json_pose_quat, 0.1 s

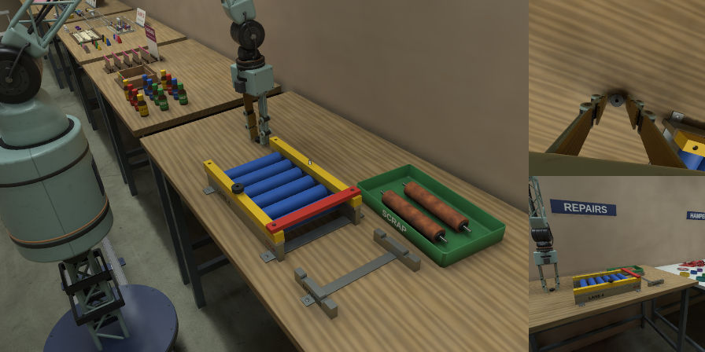R 662 -95 29, 0 0 -100, 17 -99 0, 48. Base. Camera 71 -1301 715, 37 76 -54, 86 -49 -10
{"arm": {"position": [0.662, -0.095, 0.029], "rotation": [0.001, 0.996, 0.085, -0.001], "gripper": 0.048}, "base": [0.000, 0.000, 0.000]}

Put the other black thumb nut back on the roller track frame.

{"arm": {"gripper": 0.008}}
